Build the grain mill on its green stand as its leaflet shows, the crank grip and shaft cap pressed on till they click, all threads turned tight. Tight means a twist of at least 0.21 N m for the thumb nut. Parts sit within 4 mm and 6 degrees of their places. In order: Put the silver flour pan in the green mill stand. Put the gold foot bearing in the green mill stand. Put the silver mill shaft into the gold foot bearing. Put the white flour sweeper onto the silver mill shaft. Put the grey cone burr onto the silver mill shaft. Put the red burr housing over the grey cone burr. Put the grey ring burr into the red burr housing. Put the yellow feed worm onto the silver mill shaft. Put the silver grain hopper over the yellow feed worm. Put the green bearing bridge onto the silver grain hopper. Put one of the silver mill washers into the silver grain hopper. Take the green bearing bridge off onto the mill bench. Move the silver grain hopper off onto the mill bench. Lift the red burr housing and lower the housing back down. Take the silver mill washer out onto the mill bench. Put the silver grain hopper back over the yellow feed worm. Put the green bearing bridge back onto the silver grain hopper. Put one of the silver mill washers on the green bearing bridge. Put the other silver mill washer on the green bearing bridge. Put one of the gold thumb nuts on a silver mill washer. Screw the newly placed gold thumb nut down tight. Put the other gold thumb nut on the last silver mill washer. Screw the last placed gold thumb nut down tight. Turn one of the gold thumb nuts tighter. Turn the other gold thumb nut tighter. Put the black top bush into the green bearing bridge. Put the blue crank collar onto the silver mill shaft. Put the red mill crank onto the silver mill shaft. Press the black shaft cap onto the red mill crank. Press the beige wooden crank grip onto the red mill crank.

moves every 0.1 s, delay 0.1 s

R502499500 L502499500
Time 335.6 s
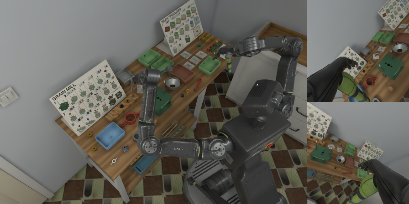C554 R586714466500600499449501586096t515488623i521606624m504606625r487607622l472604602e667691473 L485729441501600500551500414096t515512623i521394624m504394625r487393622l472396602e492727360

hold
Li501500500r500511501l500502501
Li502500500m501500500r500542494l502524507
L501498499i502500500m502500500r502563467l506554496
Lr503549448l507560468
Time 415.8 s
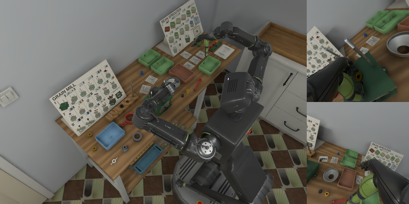C554 R567741526480597484438500578096t515488623i521606624m504606625r487607622l472604602e659734514 L503802477502600499574498432025t516481606i516425608m506456574r490461565l479461559e484730395

L499483497
L498474497
L498470497
L499471497
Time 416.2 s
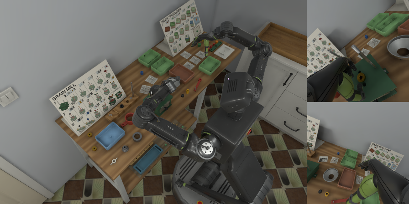C554 R567741526480597484438500578096t515488623i521606624m504606625r487607622l472604602e659734514 L503798477502600499574498432025t516481606i516425608m506456574r490460566l479461560e485726394

L499478497
L500489498
hold
hold
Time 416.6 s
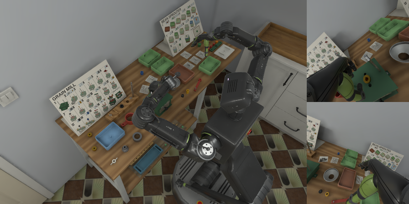C554 R567741525480597484438500578096t515488623i521606624m504606625r487607622l472604602e659734514 L502787477503600500574498433025t516481606i516425608m506456574r490460566l479461560e485723392

hold
hold
hold
Lt501502504i499497506
Lt502510513i498487514
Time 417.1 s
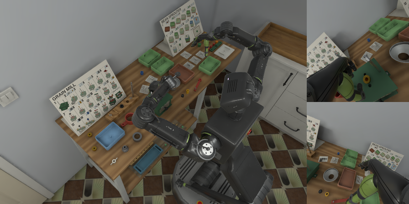C554 R567741526480597484438500578096t515488623i521606624m504606625r487607622l472604602e659734514 L503787477503600500574498433025t516481606i516425608m506456574r490460566l479461560e485723392

Lt502520516i499477515
Lt498526511i500476508
Lt498520504
Lt499510500i501494499
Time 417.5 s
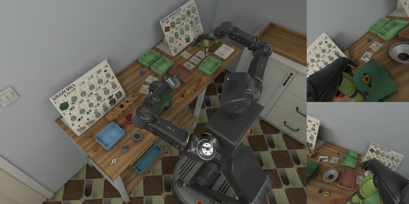C554 R567741526480597484438500578096t515488623i521606624m504606625r487607622l472604602e659734514 L502787477503600500574498433064t517505624i515397624m506456574r490460566l479461560e485723392

Lt499504499
hold
hold
hold
hold
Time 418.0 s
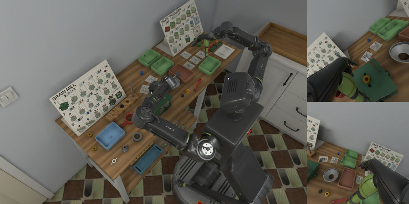C554 R567741526480597484438500578096t515488623i521606624m504606625r487607622l472604602e659734514 L503787477503600500574498433072t515512623i515394623m506456574r490460566l479461560e485723392

L495488500500498500500t500487502i500512502e503492499
L490475502500496500500t500482502i500519502e505487498
L487464503500495500500i500516501e506485498
L485459503500494500500t500489500i500513500e507485499
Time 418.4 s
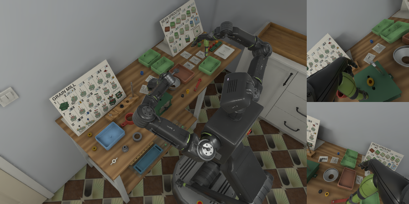C554 R567741526480597484438500578096t515488623i521606624m504606625r487607622l472604602e659734514 L500781478503600500577498436051t515499625i515409625m506456574r490460566l479461560e486720391

L481458505500493501500t500489500i500512500e508485501
L478463506500492501500t500488500i500512500e508488504
L472472508500489500500t500489500i500512500e507493508
L466482509500487500500t500491500i500505500e507498512
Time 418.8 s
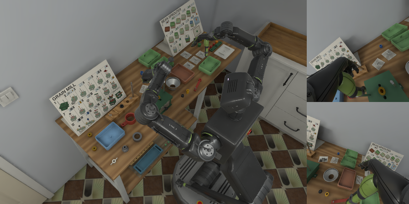C554 R567741526480597484438500578096t515488623i521606624m504606625r487607622l472604602e659734514 L492766480502600500582498443032t515487625i515423625m506456574r490460566l479461560e489714391

L461493511500485501500t500492500i500505500e507504517
L459501512500484501500t500497499i500506499e508508521
L459507512500484501500t501485496i502520495m500500498r500500498l500500498
L461511511501485502500t500493499i500506499m500501500r499500500l501500500
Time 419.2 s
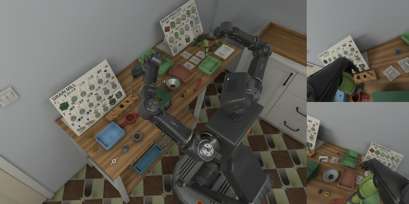C554 R567742526480597484438500578096t515488623i521606624m504606625r487607622l472604602e659734514 L473762486502600500594498465016t515476624i516433625m506456574r490460566l479461560e493715398

L468514509501488502500t501482495i502513496m500500498r500500498l500500498
L476514506500491501500t499506502i498489503m500500501r500500501l500500501
L487508502500495501500
L496502500501498501500m500500502
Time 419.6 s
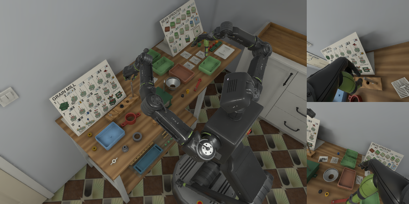C554 R567741526480597484438500578096t515488623i521606624m504606625r487607622l472604602e659734514 L460768490501600499598499481004t515467623i516439624m506457573r490460565l478461559e495722408

hold
Li500499500
L500500498
L500505499
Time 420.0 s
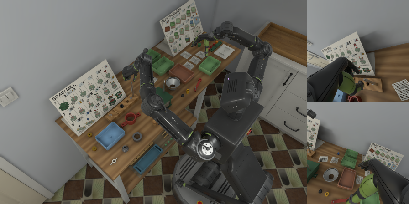C554 R567741526480597484438500578096t515488623i521606624m504606625r487607622l472604602e659734514 L460768490500600500598500482015t515474625i515432626m506457574r490460566l478461559e496722408

L501512499
L501514499
L501513498
L500512498
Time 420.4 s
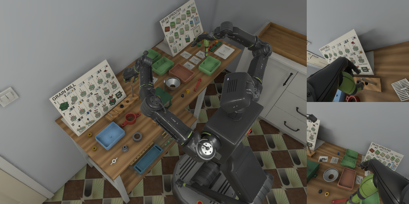C554 R567741526480597484438500578096t515488623i521606624m504606625r487607622l472604602e659734514 L460774490500600500598500482015t515475625i515432626m506457574r490460566l478461559e495724408

L500511499e500503501
L500511499
L501510499
L500510498
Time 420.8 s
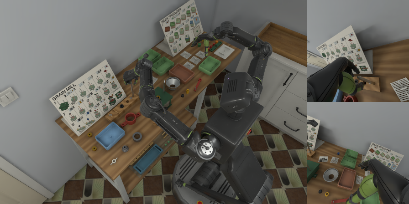C554 R567741526480597484438500578096t515488623i521606624m504606625r487607622l472604602e659734514 L460778491500600500598500482015t515475625i515432626m506457574r490460566l478461559e494726408

L500508498
hold
L500500499
hold
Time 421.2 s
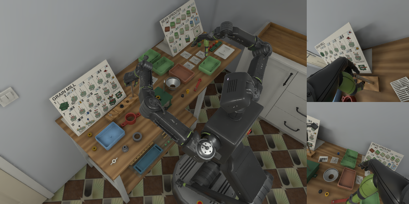C554 R567741526480597484438500578096t515488623i521606624m504606625r487607622l472604602e659734514 L460782490500600500598500482015t515475625i515432626m506457574r490460566l478461559e493728408

hold
Lt500494500i500506500
hold
L501498498t500494500i500506500
Lt500495500i500506500
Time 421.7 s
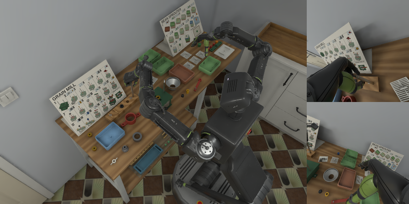C554 R567741526480597484438500578096t515488623i521606624m504606625r487607622l472604602e659734514 L460782491500600500598500482009t515470625i515436626m506457574r490460566l478461559e493728408

Lt500495500i501506500
Lt500495500i501506500
Lt500495500i501506500
Lt501496498i501505498
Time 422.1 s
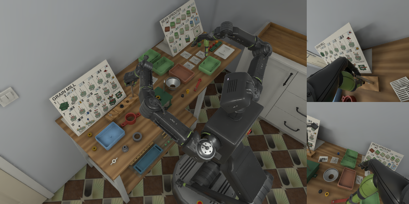C554 R567741526480597484438500578096t515488623i521606624m504606625r487607622l472604602e659734514 L461782490500600500598500482000t515465625i516442626m506457574r490460566l478461559e493728408

L500499499t501489496i502512495m500500497r500500498l501500498
Lt502481492i503518491r500500497
Lt502480492i503519492m500500497r500500497l501500497
Lm500500497r500500497
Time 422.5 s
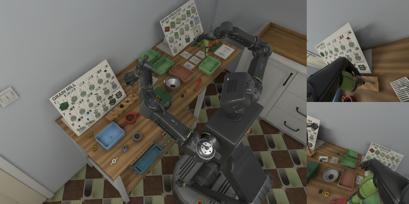C554 R567741526480597484438500578096t515488623i521606624m504606625r487607622l472604602e659734514 L461782491500600500598500482000t515464624i516444625m506456572r490460564l479461558e493728408

Lm500500497r500500497l501500498
Li504520492m500500497r500500497l500500498
Lm500500497r500500497l500500498
hold
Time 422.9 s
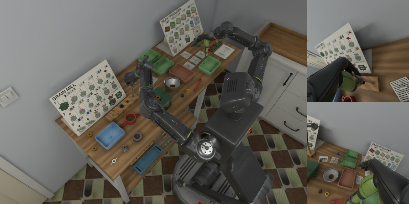C554 R567741526480597484438500578096t515488623i521606624m504606625r487607622l472604602e659734514 L461782491500600500598500482000t515463624i516444626m506456568r490460560l479461555e493728408

Lm500500497r500499497l500499498
L500498498
L500494498i504519492m500500497l500499498
L500489498
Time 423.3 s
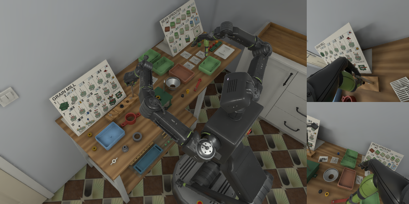C554 R567741526480597484438500578096t515488623i521606624m504606625r487607622l472604602e659734514 L461782491500600500598500482000t515464624i516444626m506456565r490459557l479460553e493728408

L501485498m500499498r499499499l500499499
L501482499
L501481499
L501480498t503481493r500498499
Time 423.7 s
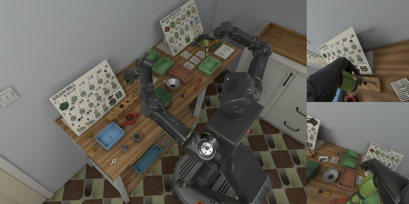C554 R567741526480597484438500578096t515488623i521606624m504606625r487607622l472604602e659734514 L460777491500600500598500482000t515463624i516444626m507455563r490458556l478459551e494726408

L503479497
L508479495
L518476492e504483494
L528475489500501500500e504479491
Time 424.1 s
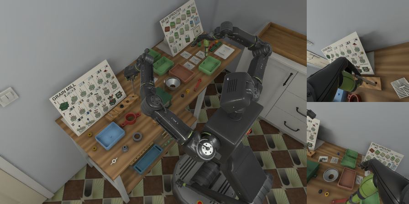C554 R567741526480597484438500578096t515488623i521606624m504606625r487607622l472604602e659734514 L463767490500600501598500482000t515463624i516444626m507455563r490457556l478459551e495722407

L539477486e504479489
L547482484e504480489
L549487483500501499500e504483490
L550492483e505486493
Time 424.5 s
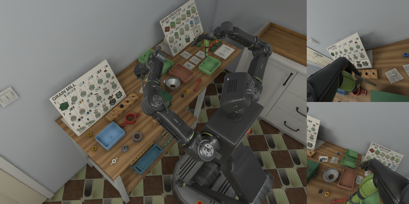C554 R567741526480597484438500578096t515488623i521606624m504606625r487607622l472604602e659734514 L481758484500600501598500481000t515463624i516444626m507455563r490457556l478459551e497712402

L547497484499501499500e506488497
L540500486
L528502490
L517503494
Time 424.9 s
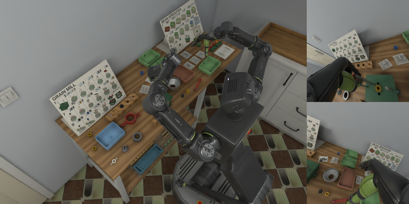C554 R567741526480597484438500578096t515488623i521606624m504606625r487607622l472604602e659734514 L500758478500600500598500480000t515463624i516444626m507455563r490457556l478459551e499707399

L507502496
L502500498
hold
hold
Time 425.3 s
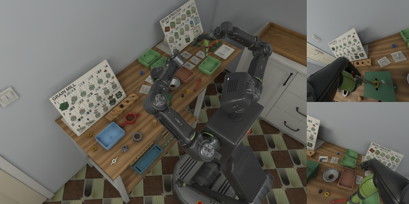C554 R567741526480597484438500578096t515488623i521606624m504606625r487607622l472604602e659734514 L503759477501600500598499480000t515463624i516444626m507455563r490457556l478459551e499707400

L501499499501496502500
L502499499501492504500
L502498499501494504500
Lt504481493
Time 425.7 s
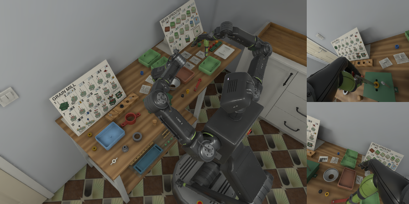C554 R567741526480597484438500578096t515488623i521606624m504606625r487607622l472604602e659734514 L503759478498600501599502485000t515463624i516444626m507455563r490457556l478459551e501706401

hold
L499499498
hold
hold
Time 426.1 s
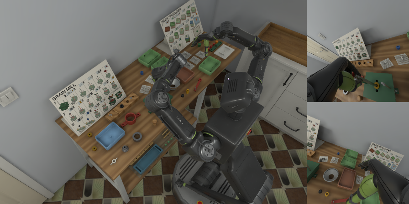C554 R567741526480597484438500578096t515488623i521606624m504606625r487607622l472604602e659734514 L503759478496600501599504487000t515463624i516444626m507455563r490457556l478459551e501706402

L500500499
L500502499500501500500
L500504498
L500504497501502501500
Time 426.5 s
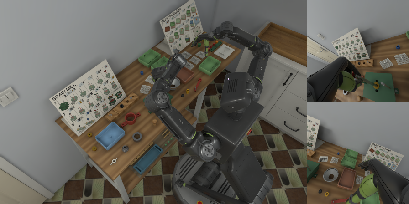C554 R567741526480597484438500578096t515488623i521606624m504606625r487607622l472604602e659734514 L503760478496600501599504486000t515463624i516444626m507455563r490457556l478459551e501706402

L500504498
L500505498
L500506499
L500506499
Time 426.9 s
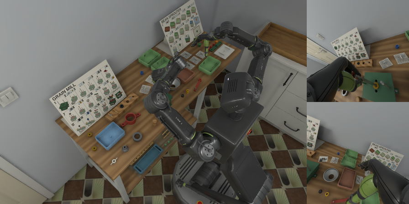C554 R567741526480597484438500578096t515488623i521606624m504606625r487607622l472604602e659734514 L503762478496600502599505485000t515463624i516444626m507455563r490457556l478459551e500707402

L501506498
L500506498
L500505499
L500503499
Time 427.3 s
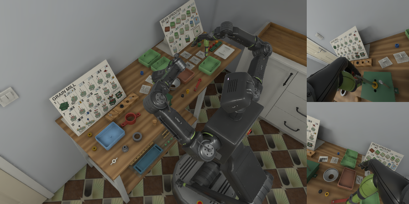C554 R567741526480597484438500578096t515488623i521606624m504606625r487607622l472604602e659734514 L503766478496600502599505485000t515463624i516444626m507455563r490457556l478459551e499709402

L500501498
L500500498
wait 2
Lt502490497i502510496
Lt500501500i500501500
Lt500502500i500498500
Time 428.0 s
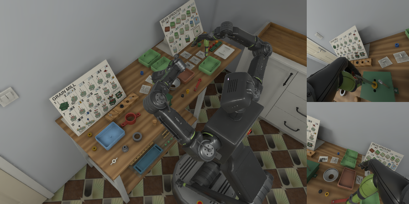C554 R567741526480597484438500578096t515488623i521606624m504606625r487607622l472604602e659734514 L503766478496600502599505485000t515464624i517444626m507455563r490457556l478459551e499709403

Lt500504500i499496500
Lt500507500i499492499m500500502r500501502l500501502
Li499492500m500503504r500504503l500501504
Lt500503500i499495500m500500505r500501505l500501503
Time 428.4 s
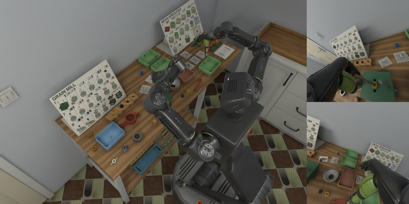C554 R567741526480597484438500578096t515488623i521606624m504606625r487607622l472604602e659734514 L503767478496600502599505485006t515468624i516440625m507455563r490457556l478459552e499709403

Lm500500504r500501503l501501505
Lm500498505r500499505
Li500501500m500500506l501501504
Lm500501504r500499503l500500502
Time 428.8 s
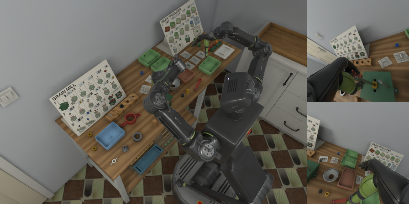C554 R567741526480597484438500578096t515488623i521606624m504606625r487607622l472604602e659734514 L503767478496600502599505485011t515472624i515434626m507456569r490459562l478461557e499709403

Lm499501503r500500502l500500501
hold
Lm500500501r500501501
L500495499t500507500i500493500r500501501e504496500
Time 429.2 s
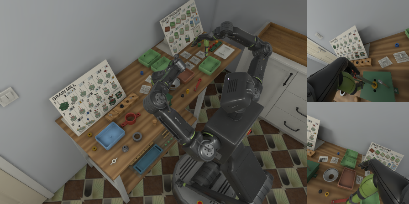C554 R567741526480597484438500578096t515488623i521606624m504606625r487607622l472604602e659734514 L503767478496600502599505485011t515472624i515435626m506457574r490459565l478461559e499709403

L500489499
L501482498
L501476498
L498475495
